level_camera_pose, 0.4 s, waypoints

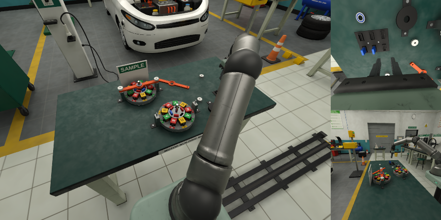R 351 524 718, -6 99 13, -92 -1 -38, 28. Camera 671, 0 76 66, 100 0 0
R588631429494599513408499462028

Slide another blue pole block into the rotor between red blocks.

R599648437494599516408500462028
